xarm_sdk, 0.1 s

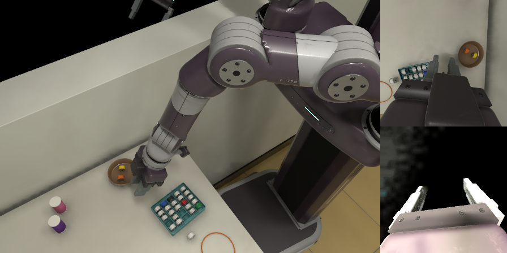R 306 -543 213, 64 23 -73, 62 -71 32, 94. L 523 -56 80, 43 -5 -90, -10 -99 1, 27. Camera 563 338 856, -26 -54 -80, -90 43 1
right.set_servo_cartesian([305.5, -542.5, 212.6, 156.5, -37.0, 55.8])
right.set_gripper_position(850)
left.set_servo_cartesian([522.7, -56.0, 80.3, 179.4, -25.4, -5.7])
left.set_gripper_position(243)

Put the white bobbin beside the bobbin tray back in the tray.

right.set_servo_cartesian([305.5, -542.8, 212.6, 156.4, -37.0, 55.8])
left.set_servo_cartesian([498.0, -3.5, 79.3, 179.7, -23.4, 1.2])
